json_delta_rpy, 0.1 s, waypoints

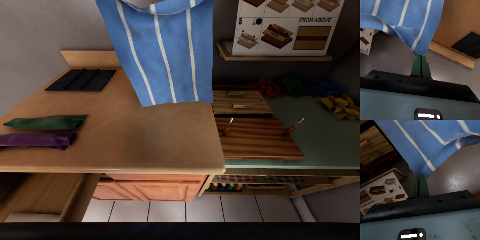R 552 -65 1261, 72 17 -67, 2 96 26, 2. L 558 172 1261, 71 -21 -67, 5 97 -25, 1. Base. Head 0 49. Camera 209 0 1258, 66 0 -75, 0 -100 0

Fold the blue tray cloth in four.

{"right": {"position": {"x": 2.1, "y": -9.6, "z": -7.4}, "rotation": {"roll": -0.1, "pitch": 0.2, "yaw": -0.1}}, "left": {"position": {"x": 2.0, "y": -0.2, "z": -2.0}, "rotation": {"roll": -1.4, "pitch": 0.5, "yaw": 0.0}, "grip": 0.00}, "base": {"forward": -0.9, "left": 0.3, "turn_left": 0.0}, "head": {"pan": 0.1, "tilt": 0.0}}
